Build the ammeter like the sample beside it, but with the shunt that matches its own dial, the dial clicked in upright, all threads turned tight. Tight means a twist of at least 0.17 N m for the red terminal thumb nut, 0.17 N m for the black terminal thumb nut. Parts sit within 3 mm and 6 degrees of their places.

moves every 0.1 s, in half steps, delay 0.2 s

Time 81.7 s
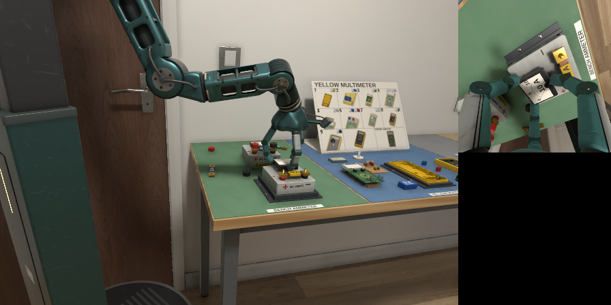C520 R543568426499600500427500432059t500463652i533519652m466520652e465513416

R500508500i470486487m530480486
Ri470486487m530480486
Ri470486487m530480486
Ri470486487m530480486
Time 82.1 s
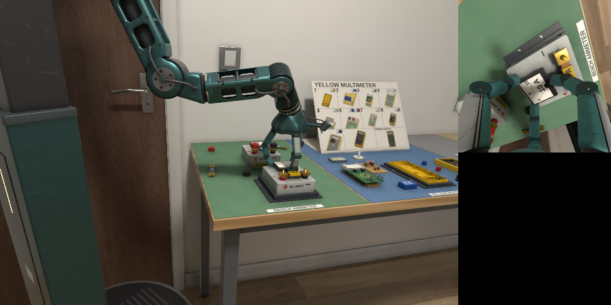C520 R544570426499600500427500432059t500463652i533519652m466520652e465513416

Ri469485486m532479485
R500502500t500535484i458479476m542473474
R500508500t500537483i457478474m544472472
R500510500t500537482i457478473m544472471
R499514502i457478474m545472471
R499518502i457478474m545472471
R498522499t500536483i457478474m544472472
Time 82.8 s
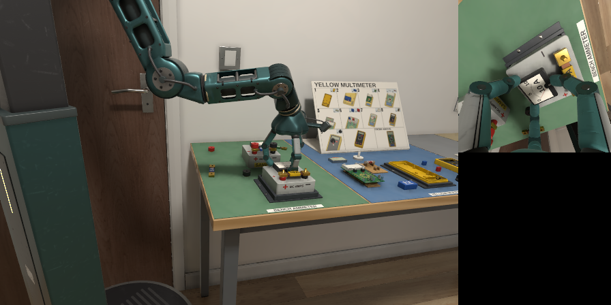C520 R544570426500600501426500432058t500464652i532519651m466520652e465513416

R498522499i457478474m544472472
hold
hold
R498524499
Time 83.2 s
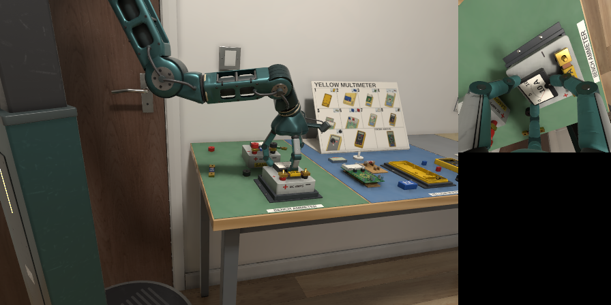C520 R544570426500600501426500432058t500464652i532519651m466520652e466513416

R497526501
hold
hold
R498530499
R498532499
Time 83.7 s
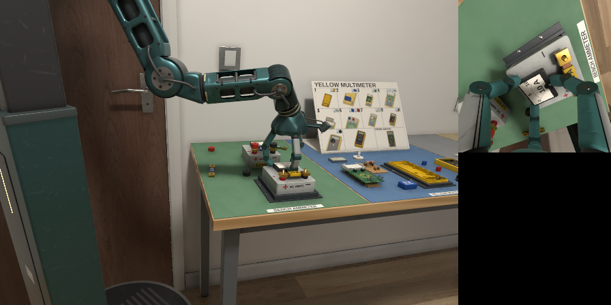C520 R544571426500600500426500432058t500464652i532518651m466520652e466513416

hold
hold
R498534499
R498536499
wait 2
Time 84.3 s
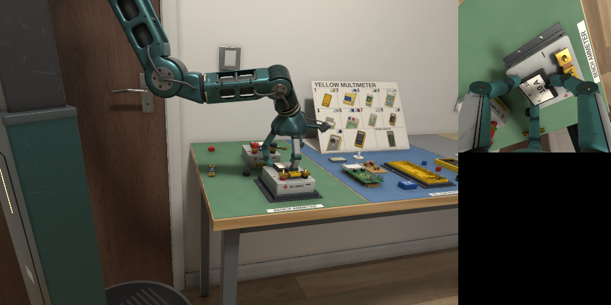C520 R544571426500600500426501432058t500464651i532518650m465520652e466513416

hold
R498526499
R498518499t500528489i467481484m536479483
R498518499t500510497i488493497m513492497
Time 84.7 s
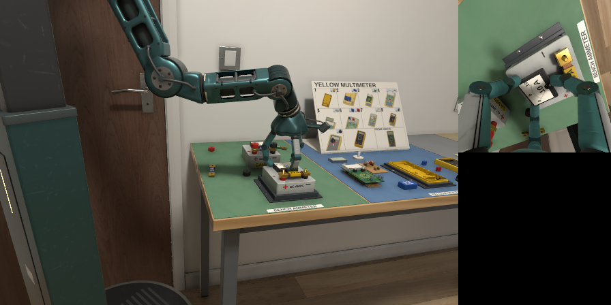C520 R544571426500600500426500432058t500465651i532518650m465520651e466513416

Rt500499500i500500501m500500501
Rt500499500i501500500m499500500
Rt500499500i501501500m499500500
R497516501t500499500i502501500m499501500
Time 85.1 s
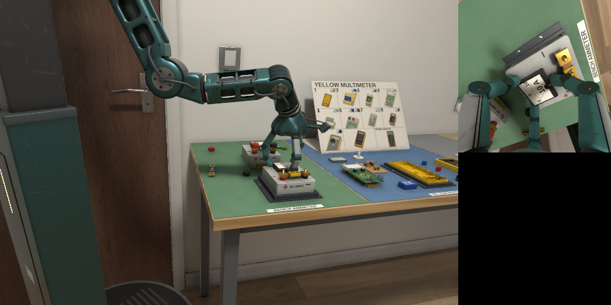C520 R544571426500600500426500432061t500463652i532519651m464521652e465513416

Rt500498500i503502501
Rm498501501
R498514499t500498500i503502501
R498506499t500499500i504502501
R498496499
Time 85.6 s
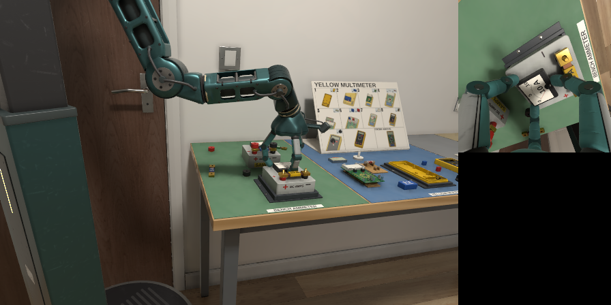C520 R544571426500600499426500432064t500460652i533519650m463521651e465513416

R496484500503502495500i504502501m498501500
R492474502504502484500t500501501i503502502m502499500
R481470506505502469500t500507501m507496500
R472472510506504455500t500511501m510494501
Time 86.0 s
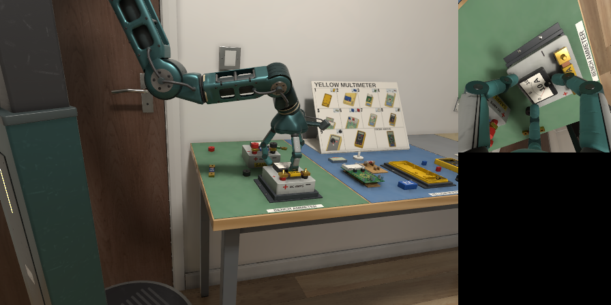C520 R543568426505600501426504433068t500460652i537521652m461522652e461515416

R460474515507506445500t500511500m510494500
R454472519510506439500t500505500m510494500
R446472521511508449500t500503500m505497500
R440474523512508465500m504498500
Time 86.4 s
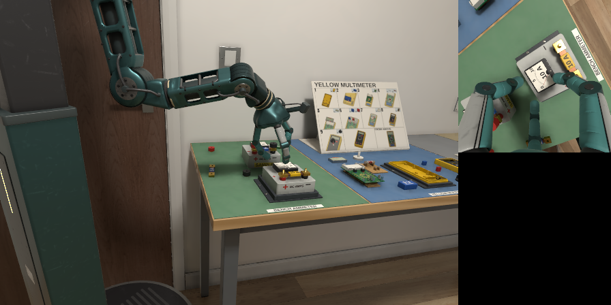C520 R537562429541591506431535436053t500471652i538522653m472516653e435520417

R448482522511506483500t500510497i487493497m510494496
R462492516507506495500t500501500i498499500m502499500
R482498508i495497500
R495500504502500501500i495497501
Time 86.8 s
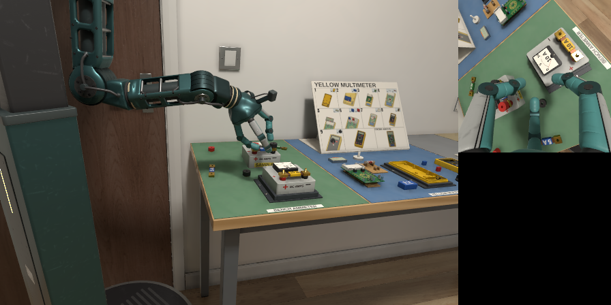C520 R527557433555583509435550443041t500476651i533519652m479512651e419519418

Rt500503499i493496499m505497499
Rt500517493i479488491m521488489
R500502500t500499500i498499500m498501500
R500512500t500495502i501500502m494503502e500510500
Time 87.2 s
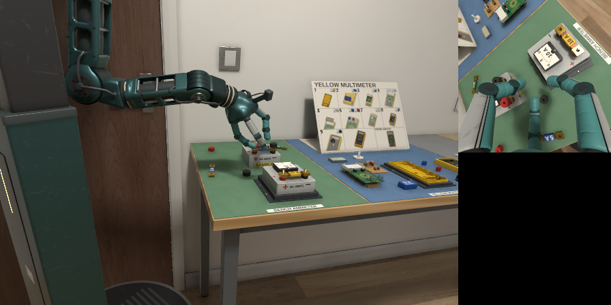C520 R526557434555583510434550444029t500478651i525514651m483510650e417518417

R500526500t500489504i505503505m487508506e500526500
R500536500m494504502e500538500
R500536500e500540500
R500526500e500530500
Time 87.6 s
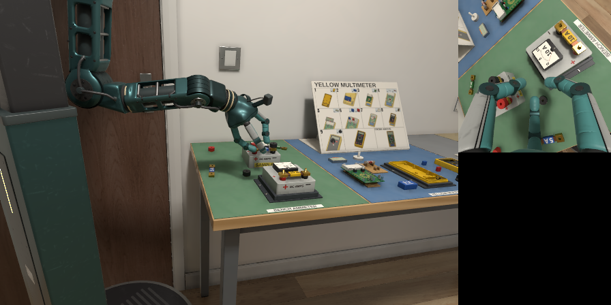C520 R526561434555583510434550444037t500474652i524514653m478513652e417521417

R500512500
hold
hold
hold
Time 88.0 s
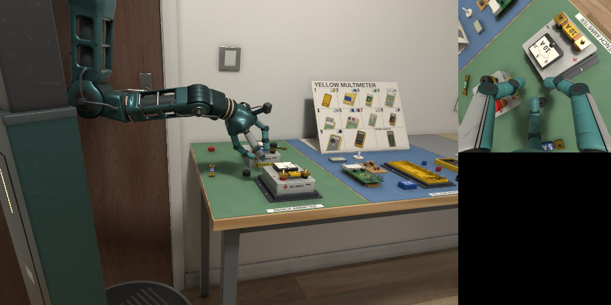C520 R526565434555583510434550443038t500473653i524514653m477514652e417527417

R497500501499500506500
R495502502499500515500
R494502503498502526500
R495504504495502536500
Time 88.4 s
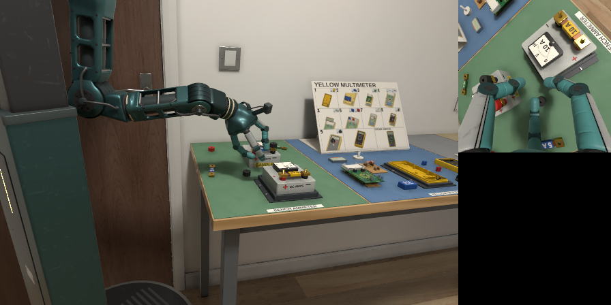C520 R525565434552585509433548443038t500473653i524514653m477514652e417527417

R492508507494504542500
R485512510495508547500
R478514516494512545500
R475514516495512540500
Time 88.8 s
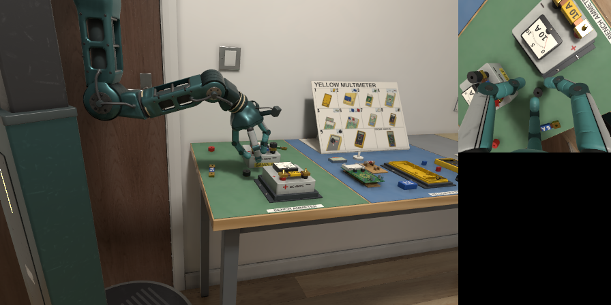C520 R523567435528596505422526444038t500473653i524514653m477514652e426528417

R481510515496508529500
R491504509496506520500
hold
hold
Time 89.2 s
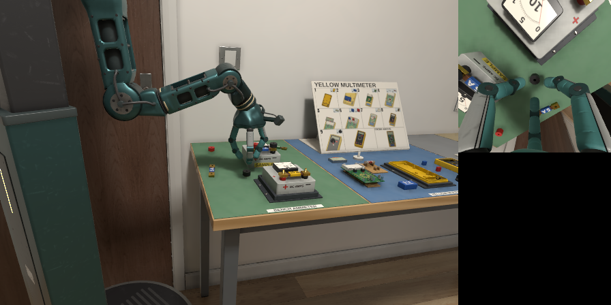C520 R518570438503600500414503449038t500473653i524514653m477514652e437528418

hold
R497512501
R497524501
R499536502
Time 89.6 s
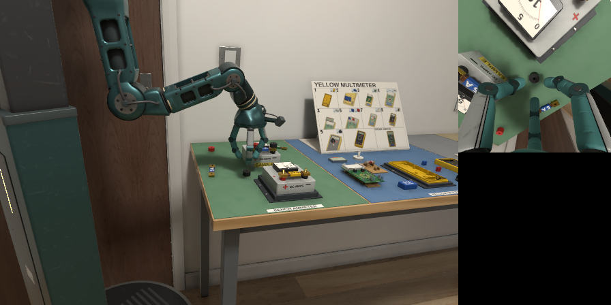C520 R518570438500600500413500450038t500473653i524514653m477514652e439528419

R502540501
R500540500
R500534500
R500524500
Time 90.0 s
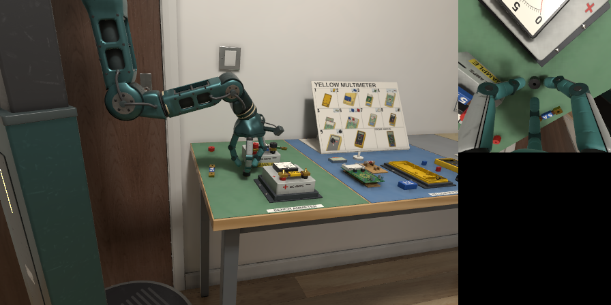C520 R518578438500600499413500450038t500473653i524514653m477514652e438528418

R500514500
hold
R500502500
hold
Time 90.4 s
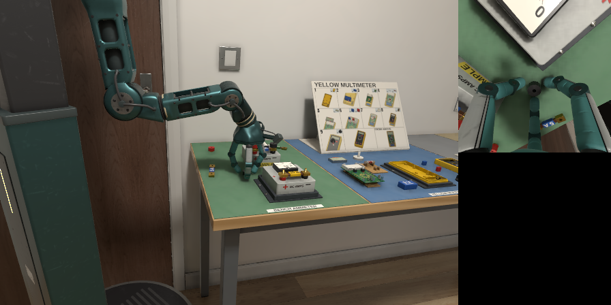C520 R517582438500600499413500450038t500473653i524514653m477514652e437528418

hold
Rt500505500i495497499m504498500
hold
Rt500505500i495497500m504498500
Rt500505500i496498500m504498500
Rt500505500i496498500m504498500
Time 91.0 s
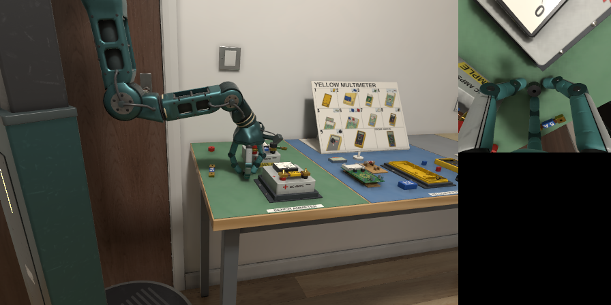C520 R517582438500600500413500450030t500477653i520512652m479512652e437528418

Rt500505500i495497500m504498500
Rt500505500m504498500
Rt500503499i497498499m503498499
Rt500507496i491495495m509495495
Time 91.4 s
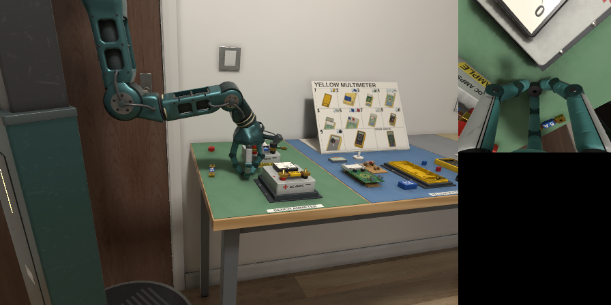C520 R518582438500600500413500450022t500481653i517510653m482510653e437528418

Rt500512493i485491490m515491491
Rt500513493i483491490m516491490
Rm516491491
hold
